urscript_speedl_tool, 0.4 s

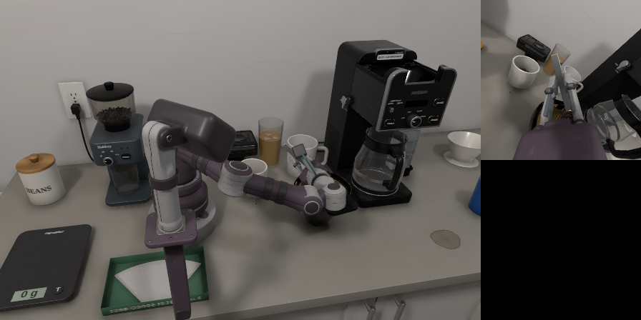R 138 420 682, -20 14 97, 63 -74 23, 11. Camera 601, 0 53 85, 100 0 0

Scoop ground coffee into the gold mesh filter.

speedl(in_tool([0.000, -0.008, -0.030, -0.73, 0.30, -0.17]), a=5)
rq_move(254)
